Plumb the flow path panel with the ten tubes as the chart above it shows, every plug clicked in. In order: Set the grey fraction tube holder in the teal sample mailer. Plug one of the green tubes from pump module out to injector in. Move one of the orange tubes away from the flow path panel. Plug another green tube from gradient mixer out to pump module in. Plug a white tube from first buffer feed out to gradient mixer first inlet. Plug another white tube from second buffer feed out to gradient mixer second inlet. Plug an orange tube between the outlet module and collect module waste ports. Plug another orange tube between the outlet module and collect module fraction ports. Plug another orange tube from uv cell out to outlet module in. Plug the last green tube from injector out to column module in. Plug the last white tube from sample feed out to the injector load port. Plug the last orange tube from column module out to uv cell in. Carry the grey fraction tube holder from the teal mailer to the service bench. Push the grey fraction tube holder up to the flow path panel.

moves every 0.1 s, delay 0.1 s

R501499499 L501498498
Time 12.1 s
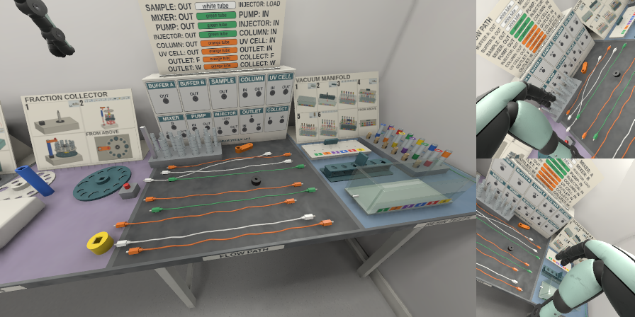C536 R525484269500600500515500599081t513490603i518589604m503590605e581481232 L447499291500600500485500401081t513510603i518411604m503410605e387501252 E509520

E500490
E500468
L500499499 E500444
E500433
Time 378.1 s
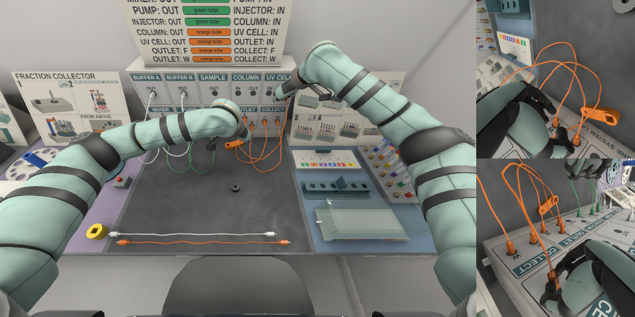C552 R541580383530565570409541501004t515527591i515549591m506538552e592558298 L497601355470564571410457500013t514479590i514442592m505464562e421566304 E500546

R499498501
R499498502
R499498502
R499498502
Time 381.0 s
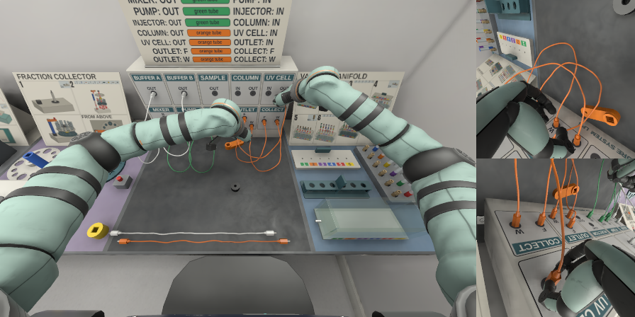C552 R541579386521527594419559501003t517527591i516548591m506538553e597565295 L497601355470564571410457500013t514479590i514442592m505464562e421566305 E500546

R500500506499500483500
R500499506500500489500
R500499504
hold
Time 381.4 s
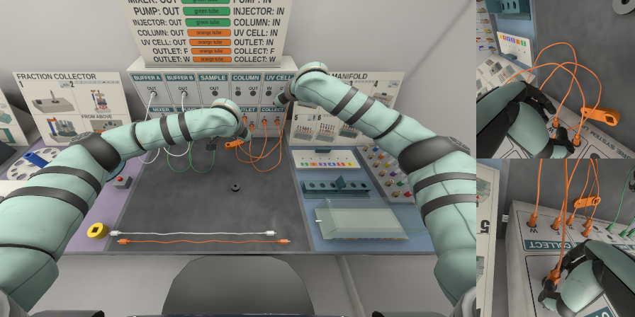C552 R541579387525523594433574500003t517527591i516548591m506538553e594562297 L497601355470564571410457500013t514479590i514442592m505464562e421566305 E500546

hold
hold
hold
R500499501t499515492i502487492 L500495497
R499498500t500501500i500499500 L499489494
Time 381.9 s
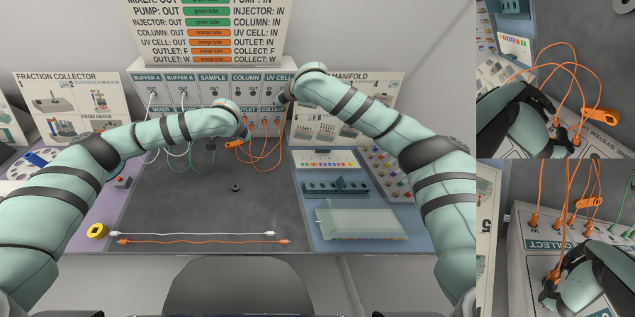C552 R541579387525523594433574500003t517527591i516548591m506538553e594562297 L497600355470564571410457500013t514479590i514442592m505464562e421566305 E500546

R499498499t500499500i500501500 L499479488
R499498498t500498500i499502500 L499471483500499500500
R500496495499502501500t500498500i499502500 L497467482499494497500
R500494489498503503500t500497500i500503500 L494469483498489494500
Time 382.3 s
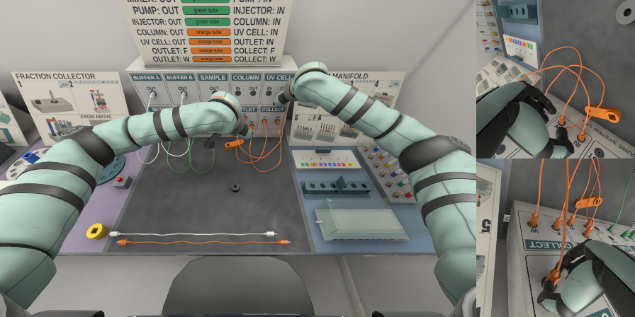C552 R541579385526524593432574500006t517525591i515550591m506538553e594562296 L497589348468565569409459497013t514479590i514442592m505464562e419559305 E500546

R501491481497505506500t498494500i499508500m500499503 L493476487497486493500
R502487473495507510500t498496500i499509500m500499506 L494483492497485493500
R503485468494509512500t498498500i499506500m500499506 L494489495497485492500
R504485466493510513500t498500500i499501500m500500505 L494492496497485492500
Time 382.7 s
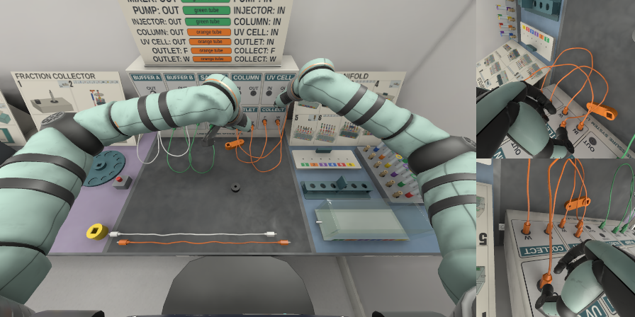C552 R542575377531532590425566502014t516521591i514558592m506537557e600559293 L494582344463571560407467481013t514479590i514442592m505464562e418553305 E500546

R504487466493510513500i500499500m500500504 L493493497497485492500
R503488467493510513500 L493494497497485493500
R503490468493510514500 L493495497497485493500
R503492468493510514500 L493495497498485492500
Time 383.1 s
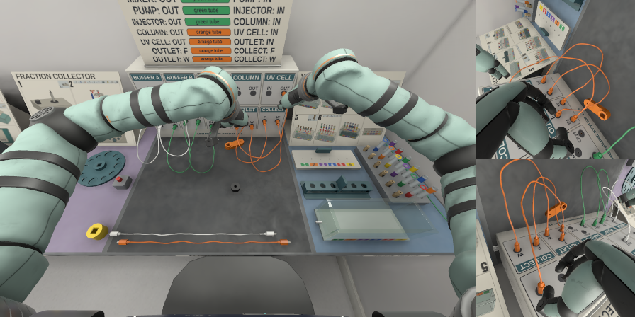C552 R544571362536547581414550509014t514521591i514558592m506536562e607555288 L491580343459578547411477461013t514479590i514442592m505464562e417551305 E500546

R503493469492511514500 L493496496498486492500
R504493470492511514500 L493496496497486492500
R504494470493510513500e513496487 L494497497497485492500
R503495470493510513500 L494497497497485493500
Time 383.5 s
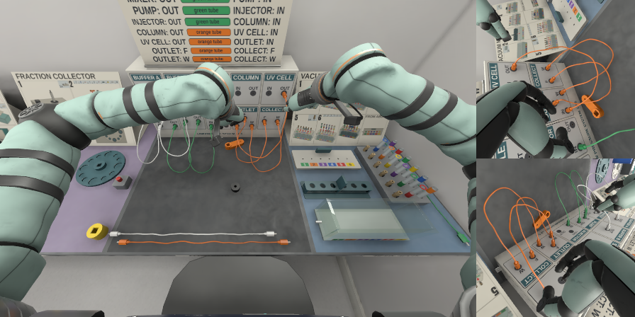C552 R545568349536562569407532519014t514521591i514558592m506536562e613552282 L488579341460585534419486443013t514479590i514442592m505464562e415549305 E500546

R503496471493510514500 L494497497497485493500
R504496471492510514500 L493497497498485492500
R504497471492510514500 L493497497498485492500
R503496472493510513500 L493497496497486493500
